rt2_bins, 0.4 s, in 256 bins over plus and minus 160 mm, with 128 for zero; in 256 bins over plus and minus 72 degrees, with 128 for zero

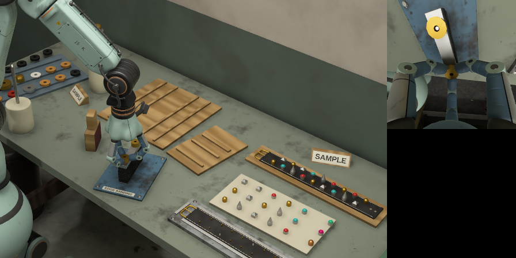R 191 -287 77, -1 1 -100, -41 -91 0, 18, tips 0 -17 132, 16 6 132, -14 9 132. Base. Camera -756 -1235 1133, 65 49 -58, 62 -78 2

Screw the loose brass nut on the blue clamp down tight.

0 128 128 128 127 128 58 249 128 130 126 124 127 124 131 126 124 128 128 128
